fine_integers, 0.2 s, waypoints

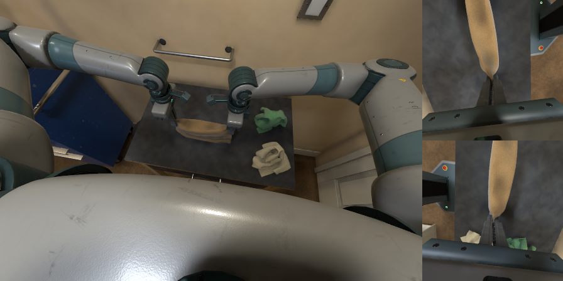R 430 -27 897, -1 -1 -100, 100 -2 -1, 4. L 433 219 897, 1 0 -100, -100 2 -1, 5. Base. Camera 115 10 1471, 41 6 -91, 15 -99 0
42951,-2713,89654,22433,21983,-177,403,43263,21858,89662,-21998,22357,-75,543,0,0,0

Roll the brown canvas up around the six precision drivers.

43587,497,90771,22423,22020,-160,437,43883,25170,90755,-21999,22337,-51,540,6,2,0
